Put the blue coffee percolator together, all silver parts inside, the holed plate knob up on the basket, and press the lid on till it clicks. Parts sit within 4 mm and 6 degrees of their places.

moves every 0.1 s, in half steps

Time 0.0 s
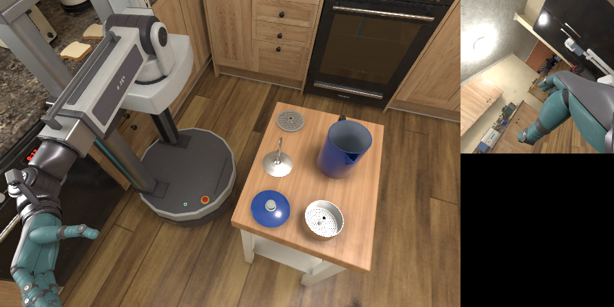C557 R431605260596493472472494404093t515490622i521603619m504605623r487605619l472601598e396613325

R502500501
Rt500498500i500502499
Rt500491498i500510495m500506497r500503499
Rt499482493i500523486m500511493r500507496l499506496
Rt500478487i500523483m500519488r500519487l498513490
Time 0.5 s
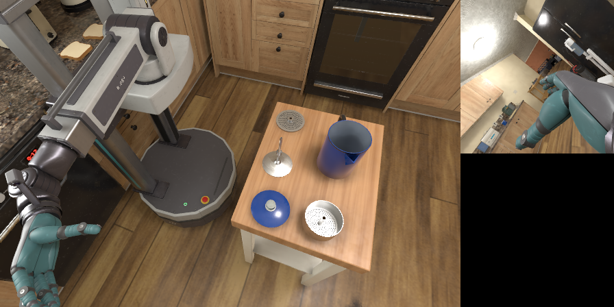C557 R431605260596493472472494404093t514478619i521619612m504613619r487610617l471604597e396613325

Rt501481485i500517484m500518486r500521485l497519482
Rt499490490r500517487l497517482
Rt500496494m500509491r500507493
Rm500506495r500505494
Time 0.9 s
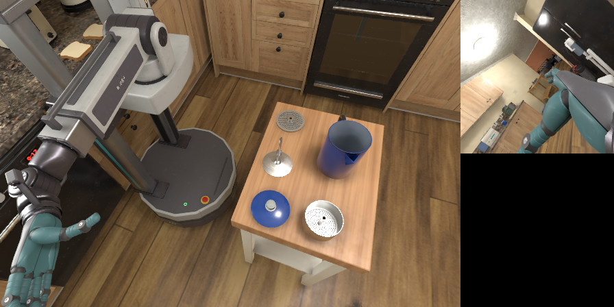C557 R431605260596493472472494404093t514464606i521630599m504629605r487629603l468623578e396613325

Rm500502499r500501498l501500500
R510502503499500502500t500503502i500496504m500494506r500494506l502496505
R522506506500498504500t500507505i500493507m500490509r500489510l503493509
R543516512501496507500t500508508i500490509m500488510r500489509l503491510
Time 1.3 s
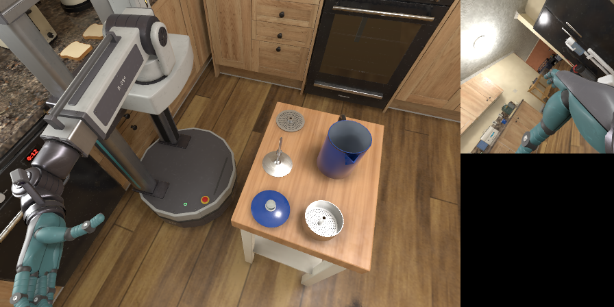C557 R434606261596494473473493404093t515467608i521626604m504624611r487623608l470619584e398613325

R566528520502494510500t500511508i500489509m500494504r500495504l502493508
R585536527502492514500t500509506i500495504m500495503r500496503l501497503
R594540530503490517500t500506503i500495504l500498502
R599542530502490519500m500498502l500499501
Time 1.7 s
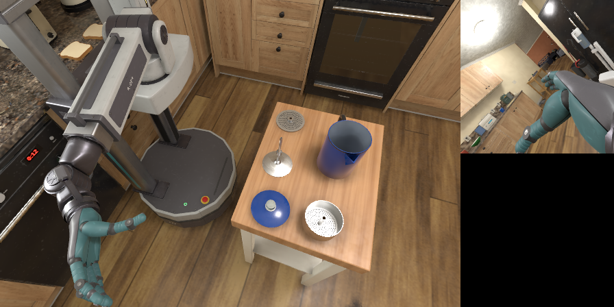C557 R451614267598504479479493402093t515477615i521617610m504618615r487618612l471613589e409616329

R599542530502490519500
R600542528502490519500m501500500
R599542525503490517500t500501501i500497502m500498501
R599544525503490517500t501500500i500499500m500499500
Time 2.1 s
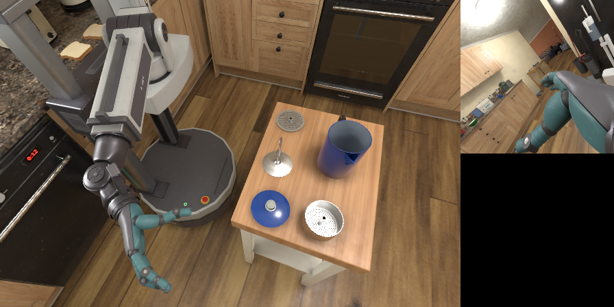C557 R472624273598517486487492401093t515478616i521615612m504617616r487617612l471613590e423618332

R601544526502490519500i500500499
R602542529502490519500i500501499m500501500
R599542530503490517500t500499499
R597542533503490517500
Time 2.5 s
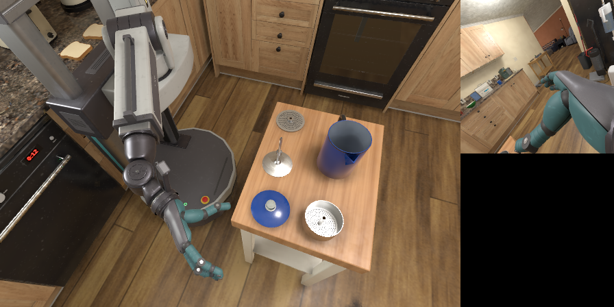C557 R493633279595529493495492400093t516478616i521615612m504617616r487617612l471613590e438621334

R599542534502490519500
R599542534502490519500
R600542532503490517500
R599542530503490517500
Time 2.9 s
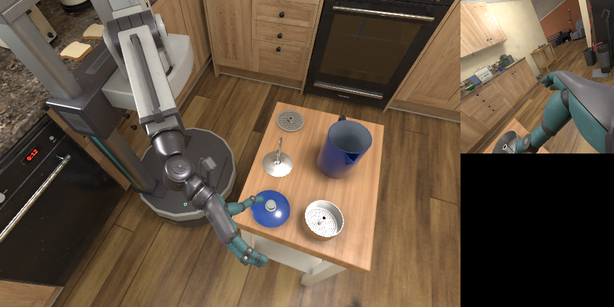C557 R514643286591541500503494400093t515478616i521615612m504617616r487617612l471613590e454624337

R599542530503490517500
R599544530503490517500
R602544529500490518500
R602544529500490518500
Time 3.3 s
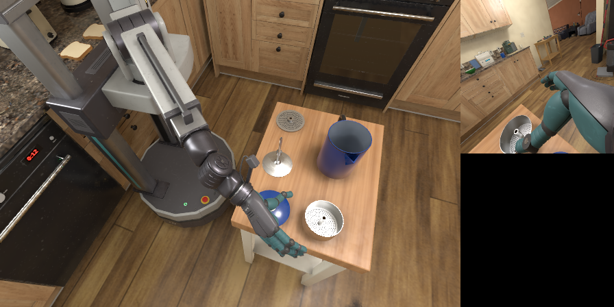C557 R534653293585552507511496401093t515478616i521615612m504617616r487617612l471613590e471626338

R599544530503490517500
R595542528503490517500
R590538525501490516500
R568534519501492512500
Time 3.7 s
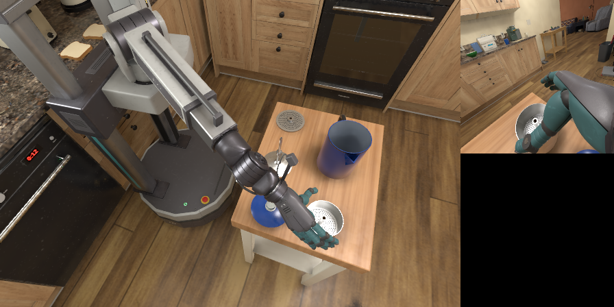C557 R554662299578561514518499402093t515478616i521615612m504617616r487617612l471613590e490629338

R537530511
R513522504501498503500
hold
hold
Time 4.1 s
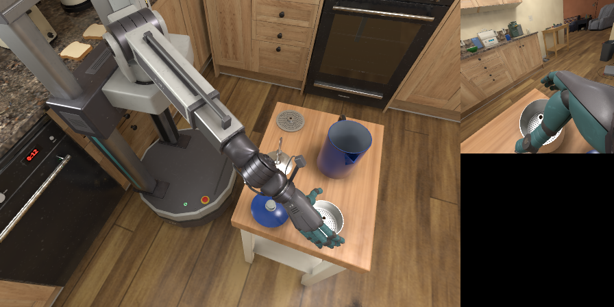C557 R556665300576563515519500402093t515478616i521615612m504617616r487617612l471613590e494632338

hold
R500506500
R497516501500502500500
R497528501
R499538502
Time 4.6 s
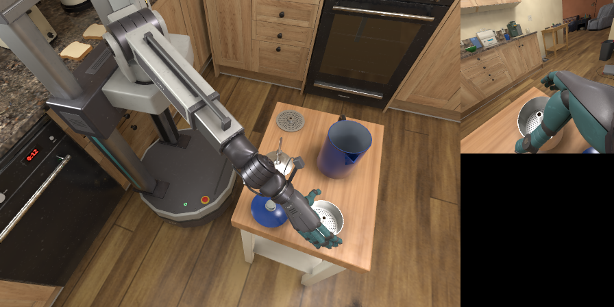C557 R556668300577563514519500402093t515478616i521615612m504617616r487617612l471613590e494635338

R500546500503500499500
R500544500
R501534498500500500500
R501522498
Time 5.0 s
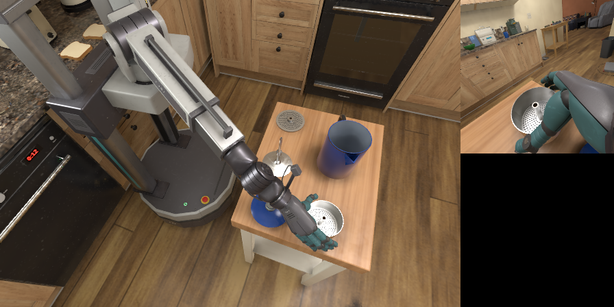C557 R556677300577562515519501402093t515478616i521615612m504617616r487617612l471613590e494642338

R502510501
hold
hold
hold
Rt500504502i500498502m500495503r500496503l500497503
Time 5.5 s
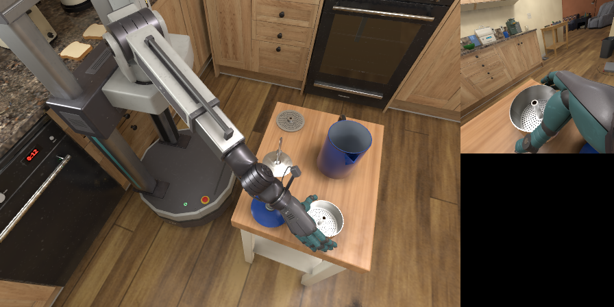C557 R556678301577562515519500402093t515478616i521615612m504617616r487617612l471613590e494643338

Rt500507504i500494504m500492505r500492505l500493505
Rt500510505i500491506m500489506r500489506l500491507
Rt500510505i500489506m500489505r500489505l500490507
Rt500506503i500489505m500488503r500489503l500491506
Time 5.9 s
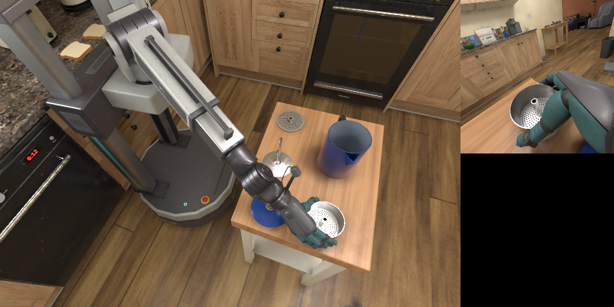C557 R556678301577562515519500402093t515486620i521608617m504607622r487607618l471604597e494643338

Rt500501500i500498500m500500499r500496501l500496502
Rt501502499i499497500m500502499
Rt501509501i499496501m500502500
R501498498t500510502i500494502m500498501
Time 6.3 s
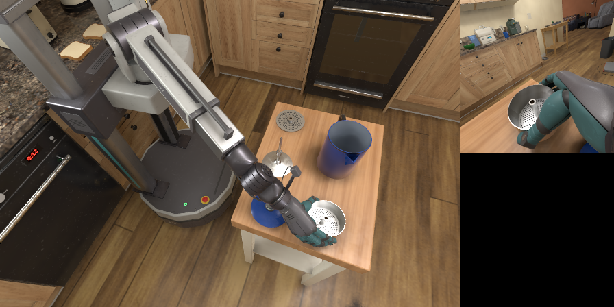C557 R556678301577562515519500402093t515488620i521604618m504605622r487602619l471600599e494643338

R501494498t500510502i500491504m500494502l500500501
R501478498500496500500t500511502i500486505m500493501r500496500l501497502
R503454499500490500500t500514502i499483505m500490501r500492500l501494503
R503428499500480500500t500515502m500492500
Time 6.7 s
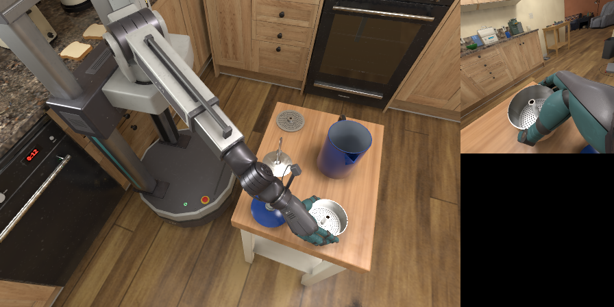C557 R556673300576562517522501402093t515489622i522604619m504601623r488599620l472597601e493639337

R500410500500470500500t500517502i499486504m500495500
R496402503500464500500
R494406513500462500500
R489418523501460498500
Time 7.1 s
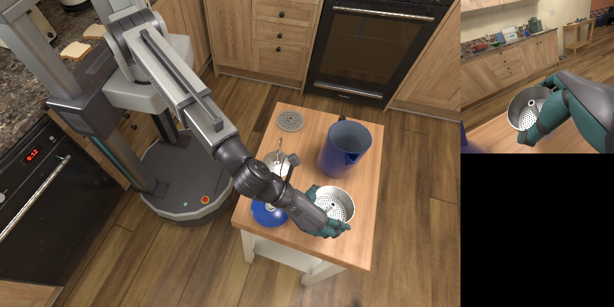C557 R555654302570563535544501410093t515488621i521603619m504600623r487596619l472594602e490623329

R485430537501460498500
R479442550501460498500
R472454562500460500500
R467466573500460500500
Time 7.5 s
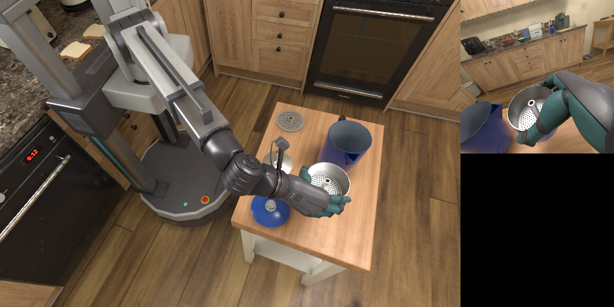C557 R549641313557562553568500427093t515488621i521603619m504600623r487596619l472594602e486612326

R462478584501460498500
R458486593501460498500
R456490597500460500500
R455492598502460501500i499489503r500497501
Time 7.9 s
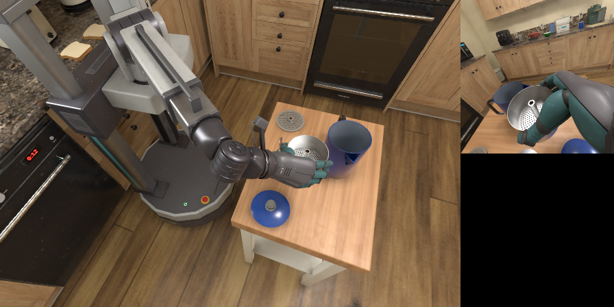C557 R540637332541563567586500448093t515488621i521603619m504600623r487596619l472594602e481609332

R456492597502460501500
R461494586502464501500
R470500568502470501500i500489503r500499500
R481504544500480500500
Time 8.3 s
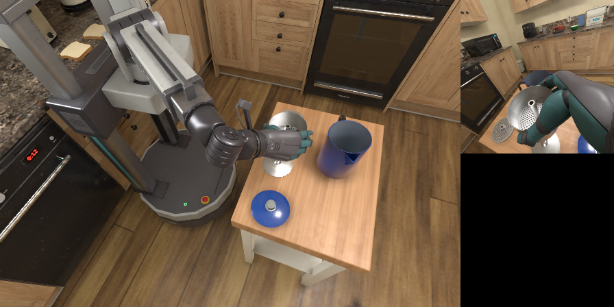C557 R531636350523562575596500471093t515488621i521603619m504600623r487596620l472594602e478608339

R492506521500490500500
R499506506
hold
hold
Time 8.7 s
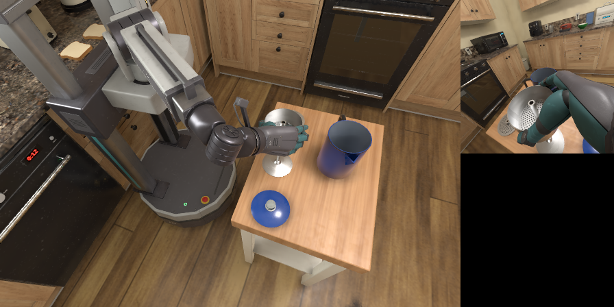C557 R529637353520562576597500475093t515488621i521603619m504600623r487596619l472594602e478609340

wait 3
R504502500
Rt500517502m501496500r500497501
hold
hold
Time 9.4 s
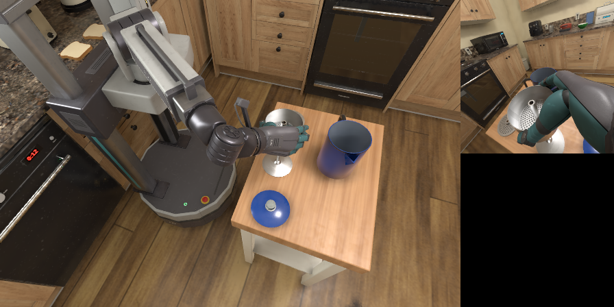C557 R529637353520562576597500475093t515488621i521603619m504599623r487596620l472594602e478609340

Ri499490503r500499500
R501502498503500499500
R500504496
R500506496503500499500
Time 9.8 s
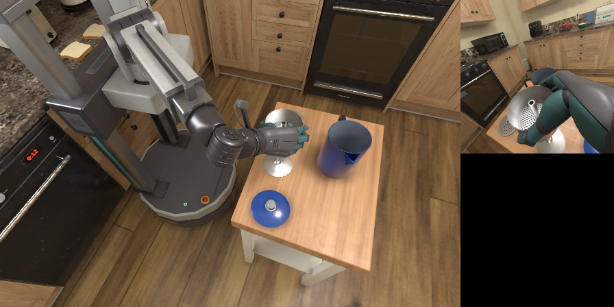C557 R529637353520561576597500475093t515489621i521603619m504600623r487596620l472594602e478610340

R500506496503500499500
R500506496503500499500
R500508496503500499500
R502510496
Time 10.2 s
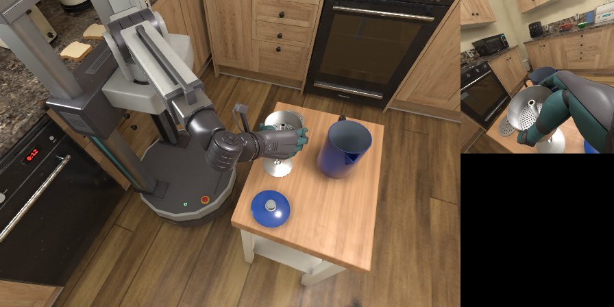C557 R529639352520560578597499475093t515489621i521603619m504600623r487596620l472594602e477612339

R503510499
R502512501
R502512501
R501510498r501498500
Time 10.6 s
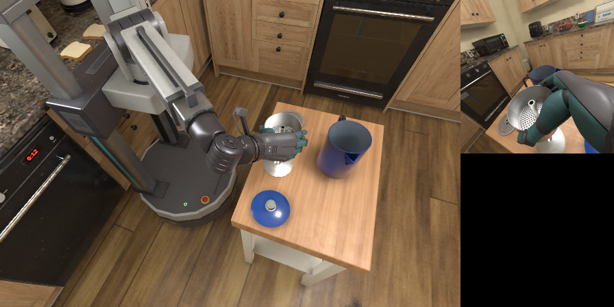C557 R529641352520559578597499475093t515489621i521603619m504600623r487596620l472594602e477614338

R501506498
hold
Ri499490503r500497501
hold
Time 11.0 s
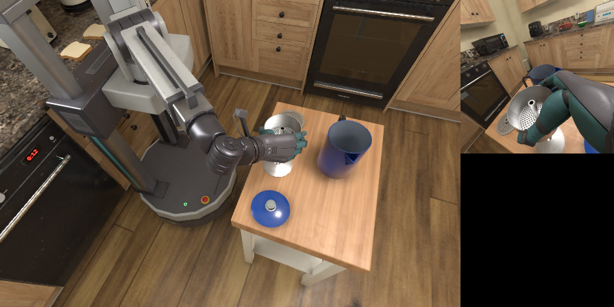C557 R529642352520560578597499475093t515489621i521603619m504600623r488596620l472594602e477614338

hold
R503506499
R503514499i500491503r500499500
R502526501
